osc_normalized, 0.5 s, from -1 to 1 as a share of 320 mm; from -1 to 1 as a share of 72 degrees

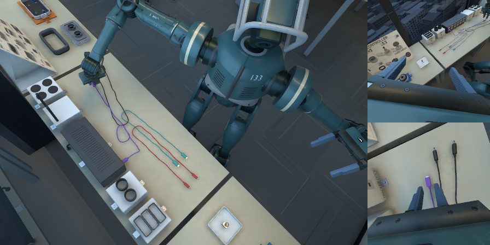R 266 -639 52, -18 -32 -93, -88 47 0, 28. L 306 359 403, 57 -60 -56, -82 -45 -35, 110. Base. Camera 760 -4 1038, -46 -11 -88, -45 88 12

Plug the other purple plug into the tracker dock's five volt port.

[-0.017, -0.037, -0.103, 0.000, 0.000, 0.000, 0.50, 0.000, 0.000, 0.000, 0.000, 0.000, 0.000, -1.00, 0.000, 0.000, 0.000]
